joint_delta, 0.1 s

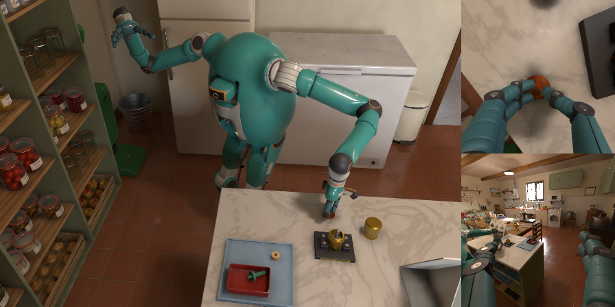R joints 42 55 32 118 -60 76 -104, 383 -231 514, 34 94 -7, 94 -34 1, 126, tips 0 -75 146, 12 74 147, -12 74 147. L joints -38 59 37 110 -108 85 6, 149 594 28, -1 -1 -100, 96 27 -1, 11, tips 0 15 145, 12 -13 146, -12 -14 146. Torso joints 469. Base. Camera 1023 1030 1047, -52 -58 -63, -74 68 -2

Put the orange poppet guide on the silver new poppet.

L500500500500500500500489t500490496i500507498m500507498 B500500500
